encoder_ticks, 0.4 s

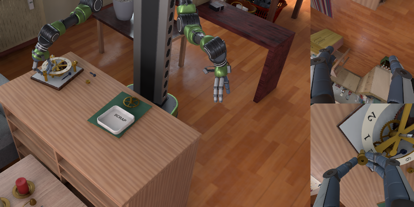R joints 4 18 72 -19 -56 -149, 635 -290 883, -2 0 -100, -87 49 2, 15, tips 0 -18 145, 12 15 146, -12 14 146. L joints 41 35 74 -29 -110 -44, 532 686 1057, 33 34 -88, -94 6 -33, 126, tips 0 75 145, 12 -74 147, -12 -74 147. Torso joints 746. Base. Camera 1766 919 2073, -68 -31 -67, -45 89 4
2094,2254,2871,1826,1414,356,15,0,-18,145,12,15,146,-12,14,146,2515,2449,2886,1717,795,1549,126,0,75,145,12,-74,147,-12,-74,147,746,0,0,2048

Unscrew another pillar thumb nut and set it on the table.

2115,2240,2892,1943,1458,169,0,0,-5,140,12,6,143,-12,5,143,2515,2449,2886,1716,795,1549,126,0,75,145,12,-74,147,-12,-74,147,747,0,0,2048
